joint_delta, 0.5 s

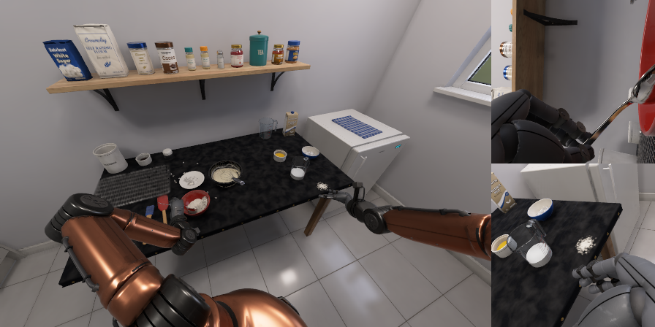R joints 11 34 9 115 -45 -15 97, 562 -89 239, 25 86 -43, 80 -44 -41, 81, tips 13 -10 103, 18 89 104, 3 90 105, -11 90 102. L joints 82 57 30 134 -18 -105 -74, 321 520 120, 18 84 -52, -73 -23 -64, 0, tips 13 -33 104, 19 -43 105, 4 -44 105, -8 -36 47. Torso joints 143. Camera 57 35 760, 68 31 -66, 41 -91 0

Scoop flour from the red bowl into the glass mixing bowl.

R499501499500501498499500 L471561487431463501494500t502484494i498508497m501507497r500500500 T501
